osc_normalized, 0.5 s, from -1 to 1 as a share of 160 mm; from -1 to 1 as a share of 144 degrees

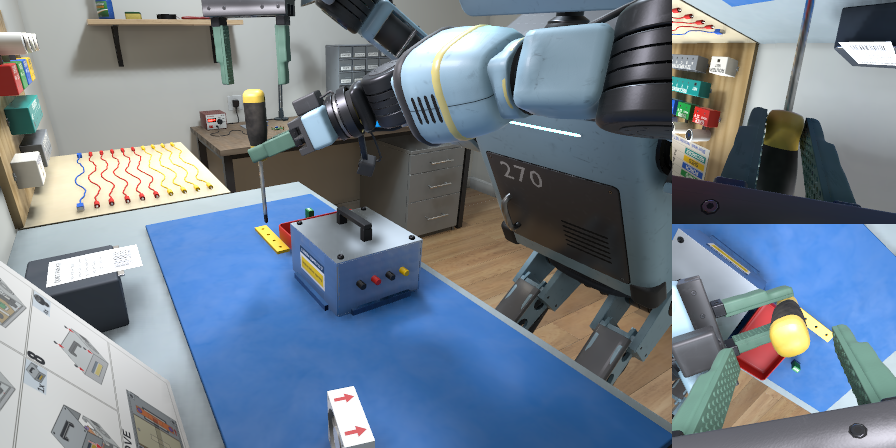R 587 -134 315, 0 2 -100, 79 -61 -1, 70. L 585 -133 209, 71 -58 -40, 63 77 0, 26. Base. Camera 779 472 365, -42 -81 -40, -88 47 -1

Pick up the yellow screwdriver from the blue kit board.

[0.006, 0.003, 0.001, 0.000, -0.002, -0.006, -0.27, -0.003, -0.011, -0.034, -0.004, -0.003, 0.000, 0.99, 0.000, 0.000, 0.000]
